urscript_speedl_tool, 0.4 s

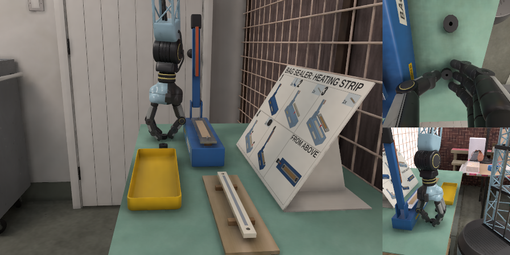R -90 309 1054, -5 100 -1, -99 -5 -9, 25, tips 0 -24 176, 30 17 178, 0 25 179, -30 16 178. Camera 1094, 0 27 96, 100 -2 0

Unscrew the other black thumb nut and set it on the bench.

speedl(in_tool([0.000, -0.001, 0.000, 0.00, 0.00, 0.00]), a=5)
rq_move(201)
set_thumb([0.000, -0.009, -0.001])
set_index([0.000, 0.011, 0.000])
set_middle([0.000, 0.010, -0.002])
set_ring([0.000, 0.011, 0.000])
